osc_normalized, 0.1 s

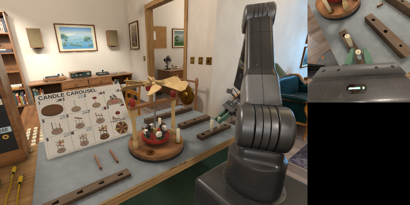R 392 -278 940, 36 65 -67, 87 -49 0, 26. Base. Camera -129 443 1319, 82 -49 -31, -53 -85 -4

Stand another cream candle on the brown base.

[0.000, 0.000, 0.000, 0.000, 0.000, 0.000, 1.00, 0.000, 0.000, 0.000]
